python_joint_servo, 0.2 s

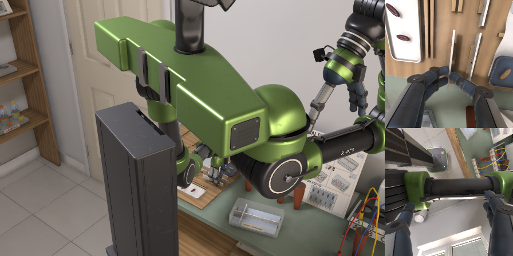R joints 4 80 131 3 109 -2, 245 -236 1645, 0 0 -100, 100 0 0, 126, tips 0 -75 146, 12 74 147, -12 74 147. L joints 35 6 75 12 -47 159, 462 476 891, -9 -3 -100, 93 35 -9, 0, tips 0 9 145, 12 -7 147, -12 -7 146. Torso joints 842. Base. Camera -432 -760 2128, 45 72 -54, 85 -53 0
right.servo_j([0.068, 1.396, 2.288, 0.046, 1.902, -0.037])
right.gripper.move(0.126)
right.move_thumb(0.000, -0.075, 0.146)
right.move_index(0.012, 0.074, 0.147)
right.move_middle(-0.012, 0.074, 0.147)
left.servo_j([0.617, 0.103, 1.303, 0.203, -0.820, 2.783])
left.gripper.move(0.000)
left.move_thumb(0.000, 0.009, 0.145)
left.move_index(0.012, -0.007, 0.147)
left.move_middle(-0.012, -0.007, 0.146)
torso.move(0.842)
base.move(0.000, 0.000, 0.000)

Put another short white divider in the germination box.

right.servo_j([0.070, 1.397, 2.290, 0.048, 1.900, -0.039])
left.servo_j([0.596, 0.028, 1.497, 0.247, -0.959, 2.706])
left.move_thumb(0.000, 0.005, 0.143)
left.move_index(0.012, -0.002, 0.145)
left.move_middle(-0.012, -0.002, 0.145)
